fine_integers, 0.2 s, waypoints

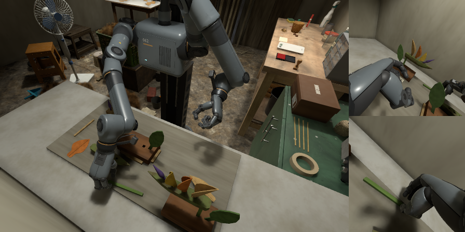R 725 153 52, -2 0 -100, 99 16 -2, 20, tips 17 29 123, 25 65 125, 6 65 124, -13 40 66. L 430 362 202, 65 -56 -52, -64 -76 2, 14, tips 17 -25 108, 26 -67 109, 6 -44 75, -13 -40 66. Base. Camera 879 477 691, -64 -30 -71, -46 88 4
72503,15258,5221,-20336,-23804,181,1997,1677,2854,12322,2513,6487,12491,560,6514,12437,-1311,4019,6620,42963,36184,20205,23223,-8324,12923,1392,1743,-2509,10793,2582,-6734,10916,560,-4368,7465,-1310,-4014,6633,0,0,0

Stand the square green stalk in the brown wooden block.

72518,15234,5227,-20339,-23859,180,1998,1670,2866,12321,2528,6491,12490,560,6519,12434,-1337,4012,6588,42929,36176,20209,23218,-8327,12928,1408,1735,-2519,10792,2591,-6777,10913,560,-4370,7476,-1325,-4012,6644,-9,0,2
